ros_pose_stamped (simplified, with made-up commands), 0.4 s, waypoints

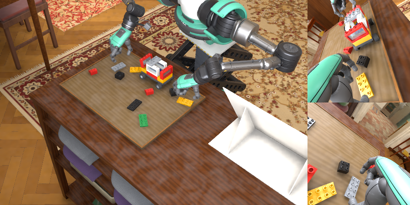R 504 -7 891, 0 1 -100, 99 11 0, 40, tips 15 9 116, 15 85 118, 7 44 74, -10 40 66, -22 39 60. L 402 331 863, 1 0 -100, -49 87 -1, 40, tips 15 -9 116, 15 -85 117, 6 -43 74, -10 -41 66, -22 -39 59. Base. Camera 1163 1217 1969, -40 -59 -70, -82 57 -1
right_pose: {position: {x: 0.5038, y: -0.0070, z: 0.8910}, orientation: {x: -0.668, y: -0.744, z: -0.002, w: 0.003}}
right_gripper: {position: 0.0400}
right_thumb: {thumb_x: 0.0149, thumb_y: 0.0092, thumb_z: 0.1164}
right_index: {index_x: 0.0148, index_y: 0.0848, index_z: 0.1175}
right_middle: {middle_x: 0.0065, middle_y: 0.0435, middle_z: 0.0743}
right_ring: {ring_x: -0.0102, ring_y: 0.0405, ring_z: 0.0656}
right_little: {little_x: -0.0216, little_y: 0.0391, little_z: 0.0596}
left_pose: {position: {x: 0.4016, y: 0.3306, z: 0.8635}, orientation: {x: -0.253, y: 0.967, z: -0.003, w: 0.002}}
left_gripper: {position: 0.0399}
left_thumb: {thumb_x: 0.0152, thumb_y: -0.0089, thumb_z: 0.1159}
left_index: {index_x: 0.0153, index_y: -0.0846, index_z: 0.1170}
left_middle: {middle_x: 0.0057, middle_y: -0.0431, middle_z: 0.0741}
left_ring: {ring_x: -0.0100, ring_y: -0.0407, ring_z: 0.0657}
left_little: {little_x: -0.0216, little_y: -0.0387, little_z: 0.0593}
base: {forward: 0.0000, left: 0.0000, turn_left: 0.000}

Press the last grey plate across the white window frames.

right_pose: {position: {x: 0.5134, y: -0.0225, z: 0.8622}, orientation: {x: -0.672, y: -0.740, z: -0.001, w: -0.003}}
right_thumb: {thumb_x: 0.0150, thumb_y: 0.0093, thumb_z: 0.1158}
right_index: {index_x: 0.0148, index_y: 0.0850, index_z: 0.1175}
right_middle: {middle_x: 0.0065, middle_y: 0.0436, middle_z: 0.0737}
right_ring: {ring_x: -0.0103, ring_y: 0.0405, ring_z: 0.0648}
right_little: {little_x: -0.0214, little_y: 0.0391, little_z: 0.0598}
left_pose: {position: {x: 0.4015, y: 0.3307, z: 0.8631}, orientation: {x: -0.253, y: 0.967, z: -0.002, w: 0.002}}
left_gripper: {position: 0.0401}
left_thumb: {thumb_x: 0.0151, thumb_y: -0.0088, thumb_z: 0.1159}
left_index: {index_x: 0.0145, index_y: -0.0847, index_z: 0.1170}
left_middle: {middle_x: 0.0057, middle_y: -0.0431, middle_z: 0.0742}
left_ring: {ring_x: -0.0100, ring_y: -0.0407, ring_z: 0.0655}
left_little: {little_x: -0.0214, little_y: -0.0386, little_z: 0.0592}
